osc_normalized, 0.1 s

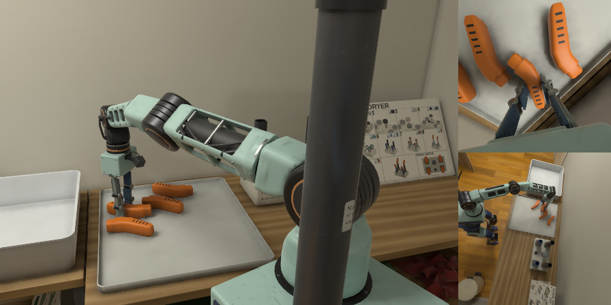R 724 83 31, -1 0 -100, -60 80 0, 31. Base. Camera -317 415 608, 77 -52 -35, -56 -83 1

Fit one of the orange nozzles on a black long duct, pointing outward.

[-0.002, -0.006, 0.034, -0.002, -0.006, 0.000, 1.00, 0.000, 0.000, 0.000]
